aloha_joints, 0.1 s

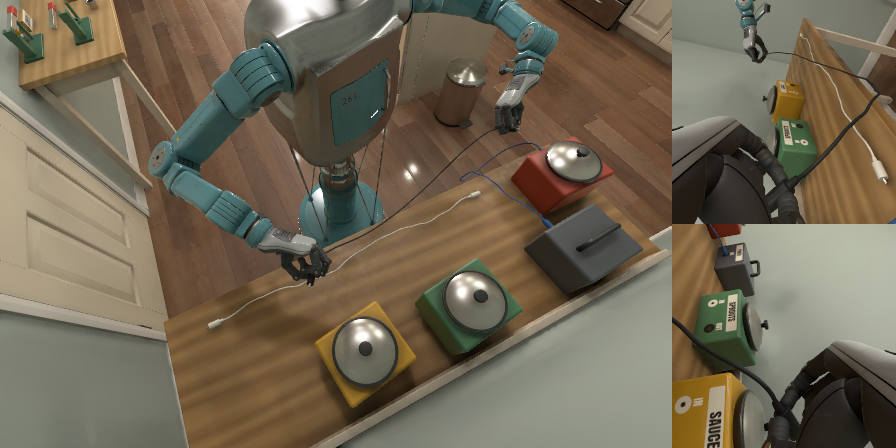R joints -28 53 39 129 75 -38 -48, 438 -408 196, 69 -17 -71, 58 72 39, 3, tips 18 34 106, 19 58 108, 7 45 63. L joints 28 67 -21 120 98 -48 -70, 463 233 184, 58 -18 -79, 2 98 -21, 2, tips 17 -35 106, 19 -58 108, 6 -45 62. Torso joints 338. Base. Camera 629 -466 826, -37 25 -89, 64 76 -5
[0.495, 1.177, -0.372, 2.102, 1.715, -0.834, -1.223, 0.02, 0.017, -0.035, 0.106, 0.019, -0.058, 0.108, 0.006, -0.045, 0.062, -0.481, 0.925, 0.689, 2.248, 1.308, -0.667, -0.839, 0.03, 0.018, 0.034, 0.106, 0.019, 0.058, 0.108, 0.007, 0.045, 0.063, 0.338, 0.000, 0.000, 0.000]

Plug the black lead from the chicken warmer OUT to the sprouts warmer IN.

[0.438, 1.214, -0.310, 2.062, 1.855, -0.875, -1.406, 0.00, 0.018, -0.044, 0.101, 0.021, -0.046, 0.102, 0.006, -0.045, 0.061, -0.365, 1.013, 0.504, 2.319, 1.139, -0.670, -0.675, 0.01, 0.019, 0.043, 0.102, 0.021, 0.047, 0.102, 0.007, 0.045, 0.063, 0.338, 0.000, 0.000, 0.000]
